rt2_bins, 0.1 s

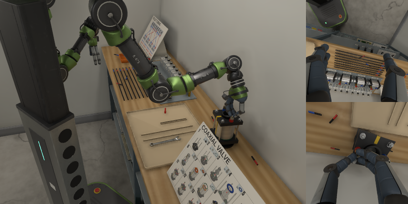R 483 -580 1070, 1 1 -100, 35 94 2, 0, tips 0 -10 145, 12 6 146, -12 8 146. L 414 321 1122, 0 0 -100, 42 91 0, 126, tips 0 75 145, 12 -74 147, -12 -74 147. Base. Camera -518 -900 1780, 65 52 -55, 63 -78 1

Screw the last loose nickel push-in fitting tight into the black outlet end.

0 129 126 132 128 128 163 251 128 128 128 128 129 129 128 129 129 128 127 128 128 128 128 0 128 128 128 128 128 128 128 128 128 128 128 128
